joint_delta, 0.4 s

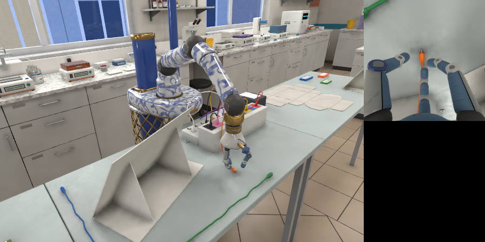R joints 14 61 -1 66 1 52 127, 634 -148 31, 1 0 -100, -79 -61 0, 33, tips 0 -43 146, 13 8 147, -13 8 147. Torso joints 582. Base. Camera 1106 -790 593, -70 58 -42, 66 75 -4

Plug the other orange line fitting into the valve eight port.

R503424509496490581507501t500500499i500500500m500501501 T501 B500500500
